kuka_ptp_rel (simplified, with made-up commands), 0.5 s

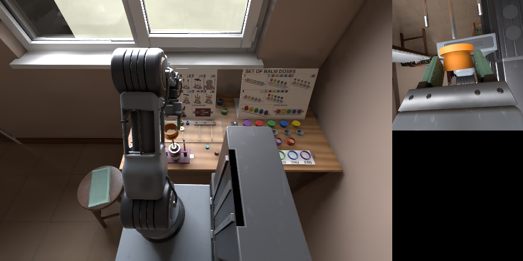R joints 90 34 103 0 88 -1, 58 -330 979, -1 70 -71, -100 -1 0, 58. Torso joints 529. Base. Head -89 54. Camera -59 94 1547, 1 -58 -81, -100 -2 0

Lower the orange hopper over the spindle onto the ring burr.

PTP_REL {A1 0.04, A2 3.55, A3 -0.20, A4 -0.04, A5 -2.88, A6 -0.01}
GRIP(50.1)
